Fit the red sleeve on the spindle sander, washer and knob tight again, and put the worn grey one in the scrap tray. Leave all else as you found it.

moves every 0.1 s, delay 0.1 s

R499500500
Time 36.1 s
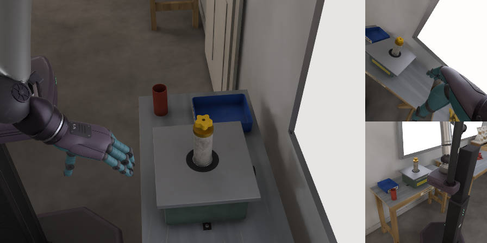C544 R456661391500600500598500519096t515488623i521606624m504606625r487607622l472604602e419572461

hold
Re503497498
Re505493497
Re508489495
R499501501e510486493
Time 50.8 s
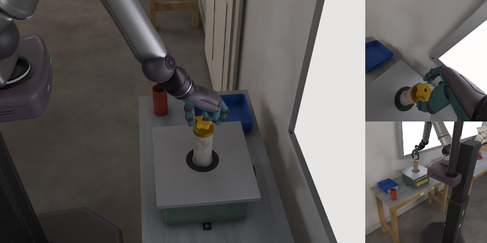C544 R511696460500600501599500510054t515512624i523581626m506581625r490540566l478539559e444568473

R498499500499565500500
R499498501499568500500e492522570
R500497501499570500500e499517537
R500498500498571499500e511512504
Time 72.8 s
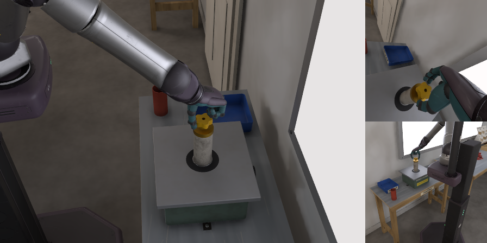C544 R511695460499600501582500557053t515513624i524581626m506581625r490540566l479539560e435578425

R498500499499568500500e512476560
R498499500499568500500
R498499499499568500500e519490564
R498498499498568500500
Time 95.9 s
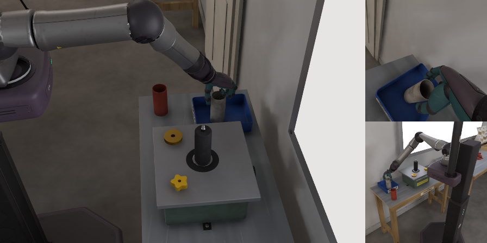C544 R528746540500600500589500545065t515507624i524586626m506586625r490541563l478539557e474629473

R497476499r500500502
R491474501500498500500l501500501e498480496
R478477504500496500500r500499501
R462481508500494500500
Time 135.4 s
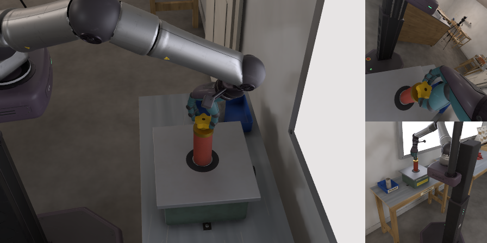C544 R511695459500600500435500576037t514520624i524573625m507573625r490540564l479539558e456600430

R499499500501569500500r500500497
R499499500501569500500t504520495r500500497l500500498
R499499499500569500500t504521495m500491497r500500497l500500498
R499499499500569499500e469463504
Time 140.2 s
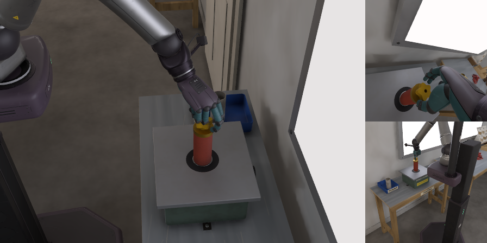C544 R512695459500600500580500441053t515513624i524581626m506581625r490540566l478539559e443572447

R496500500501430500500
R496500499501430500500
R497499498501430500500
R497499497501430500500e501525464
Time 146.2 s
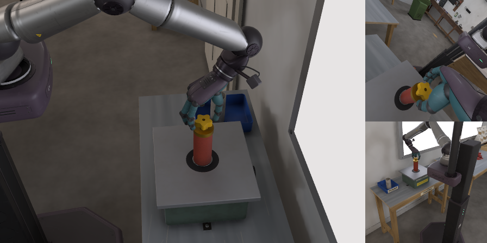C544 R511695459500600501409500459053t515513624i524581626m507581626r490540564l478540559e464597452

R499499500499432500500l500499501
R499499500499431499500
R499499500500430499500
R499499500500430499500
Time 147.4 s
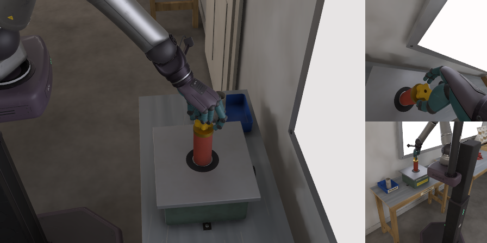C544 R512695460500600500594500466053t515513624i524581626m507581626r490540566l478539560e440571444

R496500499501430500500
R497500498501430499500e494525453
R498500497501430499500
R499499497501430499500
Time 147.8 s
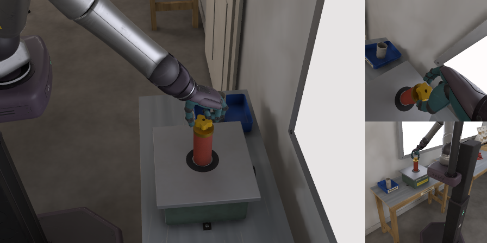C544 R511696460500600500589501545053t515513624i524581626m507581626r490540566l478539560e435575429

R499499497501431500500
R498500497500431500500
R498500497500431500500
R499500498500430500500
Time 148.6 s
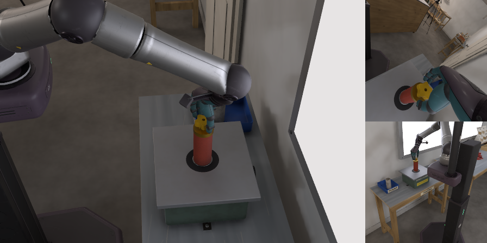C544 R511696459501600501459500591053t515513624i524581626m507581626r490540566l478539560e453598426

R499499500499460501500t500505500i500495500m500494500
R499499500500478501500t500504500i500494500m500494500
R499500500500493500500t500504500i500494500m500494500
R500499500500509500500t499499500i500494500m500499500
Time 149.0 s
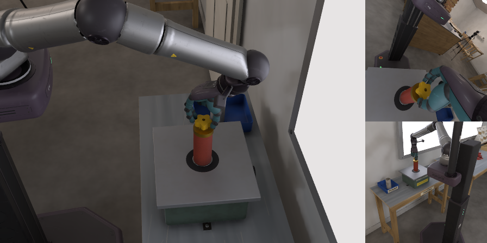C544 R511696459500600501413500550041t516518624i524575626m507573626r490540566l478539560e460603434

R500500500500524500500t500505499i500496499m500496498
R500500500500542500500t501520495i499490497m499489496r500501498l501501498
R500500500500557500500t503533490i498484495m499483493r500500497
R500499500500567500500t503536488i497482495m499481493r500500497l501500497
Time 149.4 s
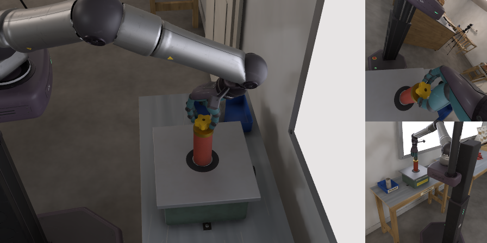C544 R511696459500600500425500567037t515520624i524571625m507572625r490540565l479539559e458602431

R500498500501571500500i497481495m499480493r500500497l501500497
R500498500501572500500t503535488r500500497
R500498500501572500500r500500497l500500498
R500499499501572500500t502533489i498483495m500483494r500500497l500500498
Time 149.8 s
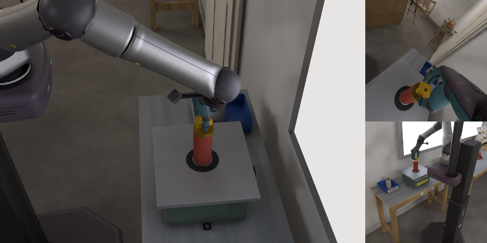C544 R511696460500600500494500600035t516520624i524571625m506571625r490540561l479539556e446592422

R499499499500572500500t501530491i498486496m500485495l500500498
R499499499500572500500t502531490i498485496r500501497l500501498
R499499499500571500500t502535488i498483495m500483493l500501498
R499499499500571499500t503536487i498482495m500482493
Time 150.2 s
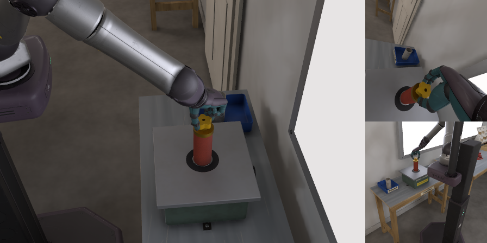C544 R511696460499600501570500571036t516520624i524570625m506571625r490540558l479540553e436580423

R499499499499571499500r499501499l500501499e508476547
R499498499499571500500e515481557
R499498499499571500500
R499498499499571500500r500502499e523498551
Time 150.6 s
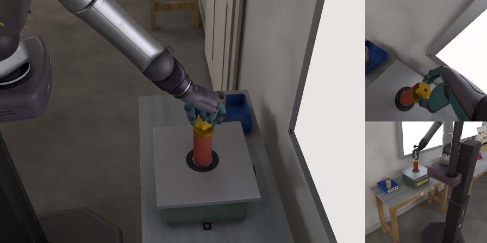C544 R511696460500600502600500497035t515520624i524570625m507571625r490541556l478541551e437572437

R499498499499571501500
R499498500499571501500
R498498500499571501500
R498498501499571501500
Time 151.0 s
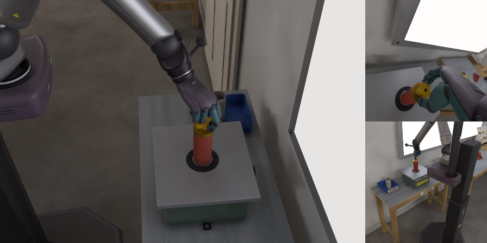C544 R511696459501600501566500424035t515520624i524570625m507571625r490543556l478541551e445573451

R498498501500570501500
R498498501500565501500
R498498501501558501500t504530491i497487496m499485495l500501499
R498498501501550501500t506530491
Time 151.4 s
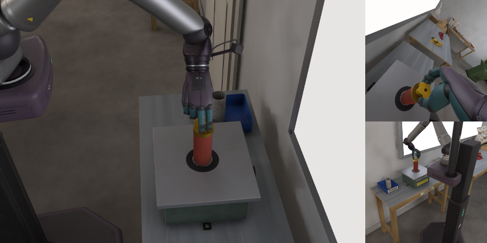C544 R511696459501600500491500400035t514520624i525570625m507571625r490543556l478541551e455582457

R498498501501543501500t507533489i497485495m498482493
R498498501500536501500t509537487i497483494m498480492
R498498501500530501500i497483495
R498498502500524500500
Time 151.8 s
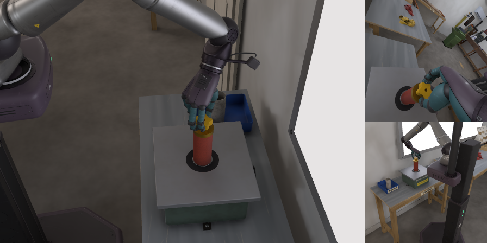C544 R511696459501600500442500419035t511520624i524570625m507572626r490543556l478542550e460589457

R498498502501519500500t511536487
R498498502501512500500
Rt513536487
hold
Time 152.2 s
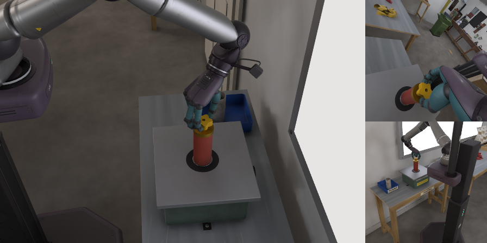C544 R511696459500600500425500434035t510521624i525569625m507572626r490543556l478542550e462593456

Rt515537487
hold
hold
R498498502500500500500t508520496i498491498m499489497
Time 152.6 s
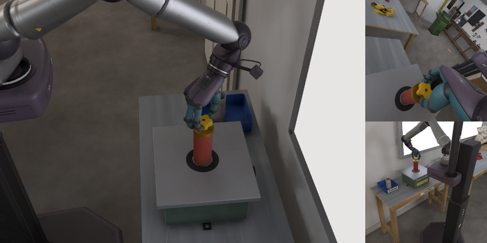C544 R511696459500600500424500435035t511520624i525569625m507572626r490543556l478542550e462593456

R498498502500498500500t499500500i500499500m500499500
Rt500498500i500502500m500502500
Rt500497500i500504500m500504500
Rt501491499i499510499m500510499r500499502l500499501
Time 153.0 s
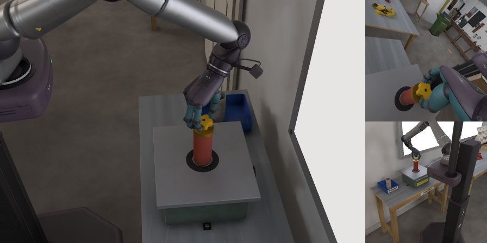C544 R511696459500600500425500434039t510518624i526571626m507574626r490543556l478542550e462593456

R500499500t503487499i499516499m500513499r500496504l501497503
R500493499501501499500t504491500i499512500m499508499r500499505l500498503
R499484499501502499500i499505501r500499503l501499506
R497472499500499500500t502500501r500501505l501499505
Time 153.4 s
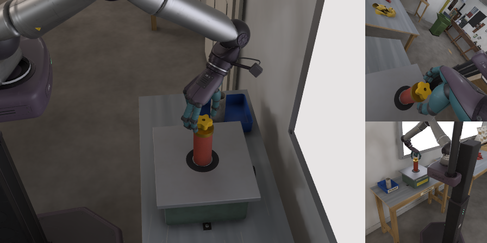C544 R511695460500600500425500434064t513507623i525587625m507586625r490540559l478540553e462593456

R492464500500494500500l501500502
R481457501500486500500l500500502
R467455502500481500500t500501500r500500502l500500502
R454460503500477500500
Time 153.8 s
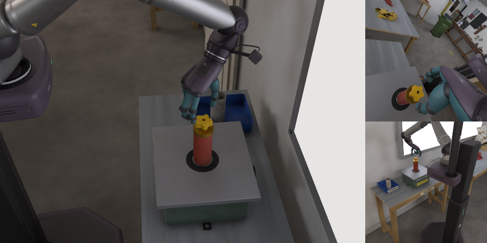C544 R509685460500600501428501430065t515507624i524587626m506586625r490541564l479539558e457585456

R448469503500477500500r500499501
R453480503500481500500r500499501
R464489502500487500500
R479495501500492501500
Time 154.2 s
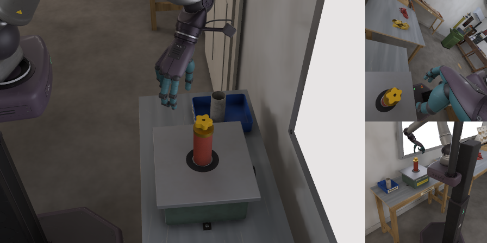C544 R494673461501600501448501414064t515508624i524587626m506586625r490540566l478539559e442568455

R490498500
hold
R498500500500500500500
hold
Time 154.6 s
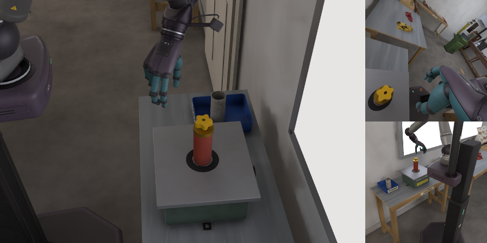C544 R489672461500600501454501411064t515508624i524587626m506586625r490540566l478539559e438565455

hold
hold
hold
hold
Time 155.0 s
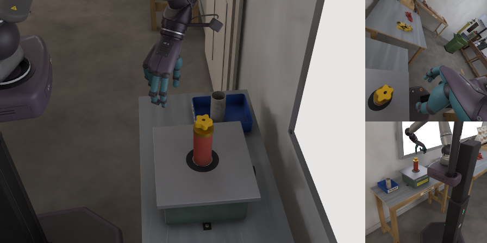C544 R488672461500600501454501411064t515508624i524587626m506586625r490540566l478539559e438565456

hold
hold
hold
hold
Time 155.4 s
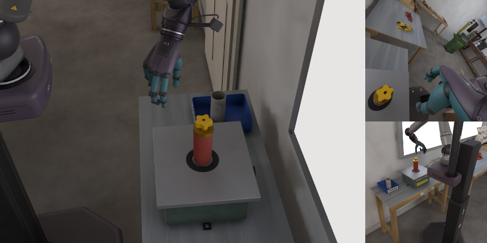C544 R489672461500600501454501411064t515508624i524587626m506586625r490540566l478539559e438565456

done
